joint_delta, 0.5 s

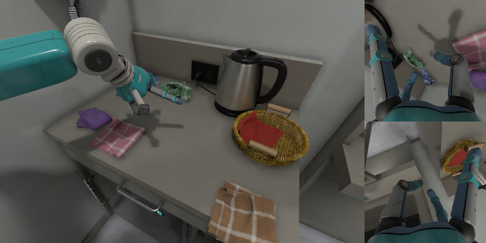R joints 77 74 -125 144 4 -66 105, 336 -313 318, 58 -1 -81, 79 24 57, 16, tips 0 -15 123, 91 0 113, 0 14 123, -96 0 108. L joints 30 34 -41 96 26 -65 44, 534 195 257, 55 -16 -82, -82 5 -57, 49, tips 0 32 123, 93 0 111, 0 -31 123, -97 0 108. Torso joints 559. Base. Head 13 41. Camera 159 19 530, 73 16 -66, 22 -98 0

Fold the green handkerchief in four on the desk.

R458511564494523506452501t500499500i504500496m500501500r500500500 L488510507515494494511501t500500500i503500497m500500500r500500500 B500502480 E501500
